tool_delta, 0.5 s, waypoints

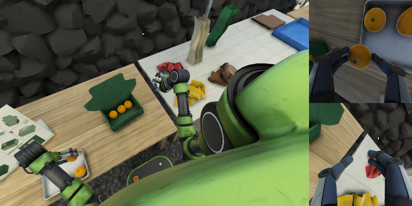R 17 648 539, -38 55 74, 32 -68 66, 34, tips 0 -26 146, 12 25 146, -12 25 147. L -467 773 91, 33 92 22, -78 39 -49, 48, tips 0 32 145, 12 -33 147, -12 -34 146. Base. Head -29 60. Camera 1669, 0 87 50, 100 0 0

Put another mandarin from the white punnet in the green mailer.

R500500501500500500501t500500500i500500501m500500500 L439332546499528565485t500491498i500508499m500508499 B500500500
